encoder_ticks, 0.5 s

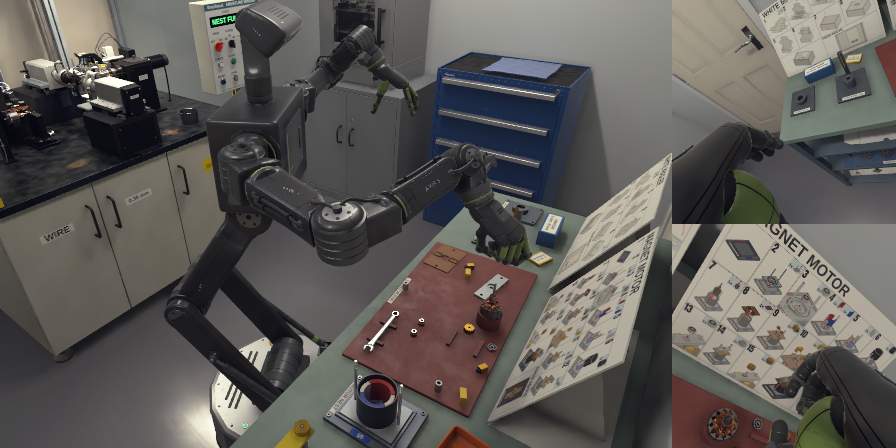R joints 89 45 -80 94 53 -92 77, 580 -268 192, -1 -1 -100, 85 -52 0, 13, tips 18 27 107, 17 67 108, 6 43 74, -10 40 66, -21 39 60. L joints 82 83 -40 137 91 -98 52, 333 303 306, 0 0 -100, -100 0 0, 96, tips 15 12 123, 21 -106 124, 4 -106 125, -13 -107 122, -28 -104 102. Torso joints 436. Base. Camera 376 -1083 775, -13 84 -53, 99 15 -1
3058,2561,1134,3121,2652,1000,2920,13,18,27,107,17,67,108,6,43,74,-10,40,66,-21,39,60,2987,2988,1595,3601,3080,934,2636,96,15,12,123,21,-106,124,4,-106,125,-13,-107,122,-28,-104,102,436,0,0,2048

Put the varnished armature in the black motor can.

3007,2542,1095,3108,2611,1062,2970,13,18,27,107,18,67,108,6,43,74,-10,40,66,-21,39,60,2988,2988,1596,3601,3082,933,2636,96,15,12,123,21,-106,124,4,-106,125,-13,-107,122,-28,-104,102,435,0,0,2048
